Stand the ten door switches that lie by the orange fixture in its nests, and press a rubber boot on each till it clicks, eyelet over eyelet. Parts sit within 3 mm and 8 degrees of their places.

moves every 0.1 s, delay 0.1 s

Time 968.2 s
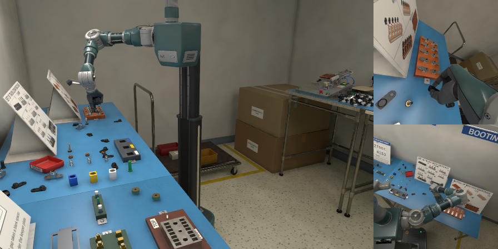C518 R365605642501600499500501600000t515536624i516558625m507544564r490541557l479541552e367509681

R484490563500493500500
R484490563501491501500r499501499
R484492562501488501500
R486496557500484501500
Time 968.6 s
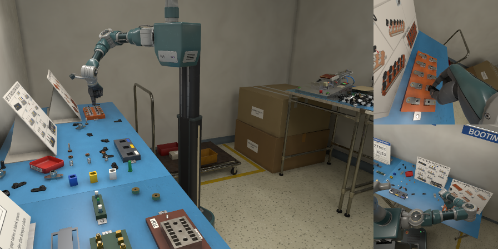C518 R357601668501600499490501599000t515536624i516558625m507545563r490542556l478541551e381507708

R488499549500481501500
R492504535501482501500
R495509521501486501500
R498511508500492501500
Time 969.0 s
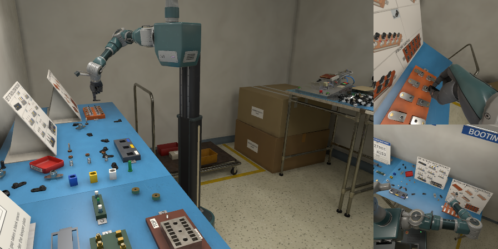C518 R352600689501600499466501594000t515536624i516558625m507545563r490542556l478541551e396505724

R499509501
R500505499
R501503499
hold
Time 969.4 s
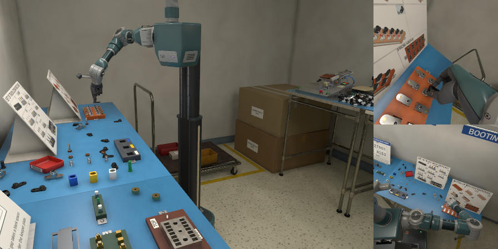C518 R351604692500600499459500591000t515536624i516558625m507545563r490542556l478541551e396505724

hold
hold
R501500499
R502503499t502511497r500501500
R502505499
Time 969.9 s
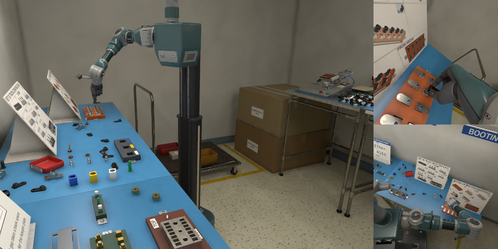C518 R351605691500600499459501591000t515536624i516558625m507545563r490542556l478541551e396505724

R502505500
R502505500
R502505500
R502505499
